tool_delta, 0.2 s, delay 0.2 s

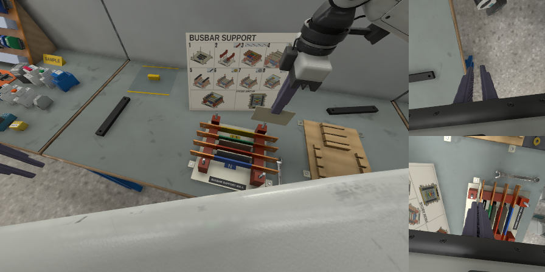R 208 304 284, 1 100 0, -25 0 -97, 2. L -420 332 115, 0 100 0, -25 0 -97, 16. Base. Camera 473, 0 85 53, 100 0 0

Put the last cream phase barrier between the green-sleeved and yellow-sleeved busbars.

R418534548500499500498 L500500500500500500500 B500500500
